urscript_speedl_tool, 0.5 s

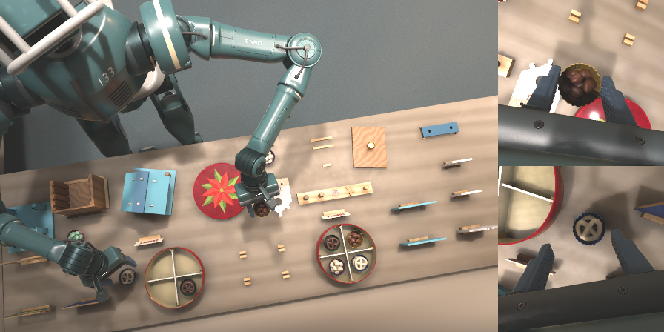R -373 1099 -90, 19 96 -22, -77 0 -64, 72. L 33 1062 88, 16 87 -47, -95 0 -31, 50. Base. Camera 1182, 0 98 20, 100 0 0

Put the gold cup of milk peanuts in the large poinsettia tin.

speedl(in_tool([0.000, 0.000, 0.000, 0.00, 0.00, 0.00]), a=5) # right
rq_move(88) # right
speedl(in_tool([0.087, 0.230, 0.039, -0.32, 0.01, 0.53]), a=5) # left
rq_move(144) # left
set_base([0.000, 0.000, 0.000])
